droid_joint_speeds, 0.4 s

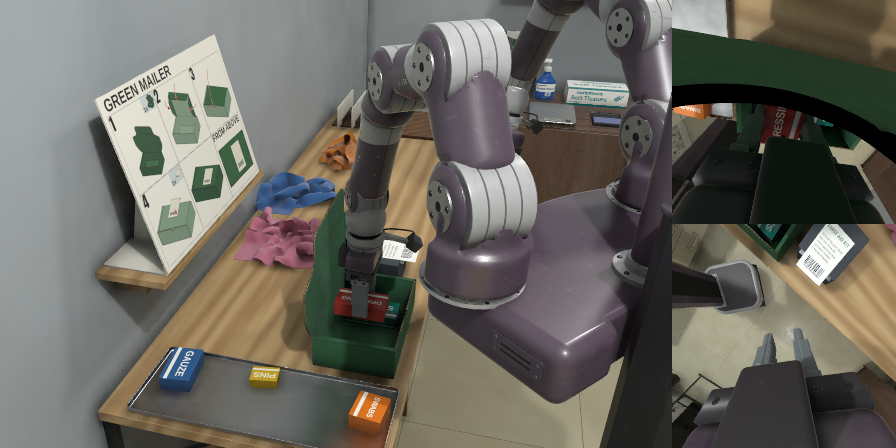R joints 17 32 26 94 25 36 -128, 443 -245 246, 0 26 -97, 100 0 0, 28. L joints -16 28 71 60 -1 21 57, 402 94 108, -1 1 -100, 65 -76 -1, 50. Torso joints 950. Base. Camera -405 717 841, 72 -50 -49, -57 -82 0

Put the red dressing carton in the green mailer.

[0.00, 0.01, 0.00, -0.01, 0.00, 0.00, 0.01, 0.71, 0.01, 0.20, -0.02, -0.12, 0.00, -0.05, -0.01, 0.55, 0.000, 0.000, 0.000, 0.000]
